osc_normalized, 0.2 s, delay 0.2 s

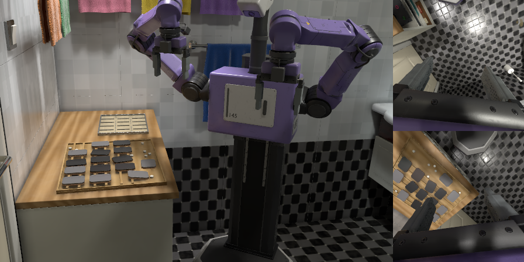R 357 -216 351, -8 0 -100, 0 100 0, 94. L 485 172 318, 0 0 -100, 0 100 0, 94. Base. Camera 1521 362 597, -87 -36 -33, -39 92 3

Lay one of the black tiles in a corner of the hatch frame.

[-0.007, 0.076, -0.246, 0.024, 0.225, -0.112, -1.00, 0.000, 0.000, 0.000, 0.000, 0.000, 0.000, -1.00, 0.000, 0.000, 0.000]
